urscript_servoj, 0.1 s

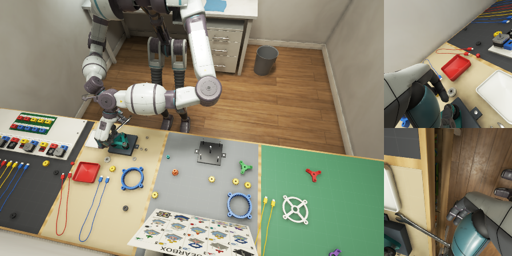R joints 1 36 -7 126 64 -58 134, 476 -137 1, 46 89 -6, -3 -5 -100, 84, tips 21 6 153, 30 110 154, 6 110 155. L joints 87 24 -85 107 31 -79 73, 675 -100 74, -1 0 -100, -98 19 1, 6, tips 24 -38 133, 27 -74 135, 9 -55 80. Torso joints 486. Base. Camera 1069 439 984, -51 -13 -85, -18 98 -4
servoj([0.0192, 0.6261, -0.1170, 2.2008, 1.1098, -1.0091, 2.3409]) # right
rq_move(75) # right
set_thumb([0.021, 0.006, 0.153]) # right
set_index([0.030, 0.110, 0.154]) # right
set_middle([0.006, 0.110, 0.155]) # right
servoj([1.5125, 0.4199, -1.4768, 1.8603, 0.5479, -1.3871, 1.2732]) # left
rq_move(242) # left
set_thumb([0.024, -0.038, 0.133]) # left
set_index([0.027, -0.074, 0.135]) # left
set_middle([0.009, -0.055, 0.080]) # left
set_torso([0.486])
set_base([0.000, 0.000, 0.0000])

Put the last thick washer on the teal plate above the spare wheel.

servoj([0.0202, 0.6257, -0.1177, 2.2020, 1.1075, -1.0100, 2.3428]) # right
rq_move(74) # right
set_index([0.030, 0.111, 0.154]) # right
servoj([1.5428, 0.4517, -1.4668, 1.8817, 0.5988, -1.3526, 1.2073]) # left
rq_move(222) # left
set_thumb([0.024, -0.031, 0.134]) # left
set_index([0.026, -0.082, 0.135]) # left
set_middle([0.009, -0.055, 0.087]) # left
set_base([0.000, 0.000, 0.0002])
